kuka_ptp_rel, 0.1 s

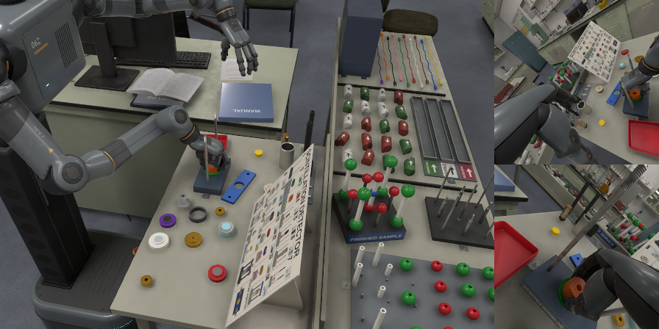R joints 30 14 -65 89 -1 -70 65, 515 77 53, 1 -2 -100, 98 20 0, 29, tips 17 24 123, 26 69 124, 6 69 124, -14 43 56. L joints 17 68 -6 118 79 -72 -6, 545 293 309, 1 0 -100, -76 65 0, 96, tips 17 13 122, 29 -106 123, 6 -107 125, -18 -107 121. Torso joints 754. Base. Camera 804 -921 958, -13 74 -66, 98 18 2

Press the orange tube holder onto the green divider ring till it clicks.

R: PTP_REL {A1 0.03, A2 -0.03, A3 0.01, A4 -0.07, A5 0.03, A6 0.02, A7 -0.01}
R: GRIP(13.9)
L: PTP_REL {A1 0.05, A2 -0.02, A3 -0.05, A4 -0.07, A5 0.01, A6 0.00, A7 -0.04}
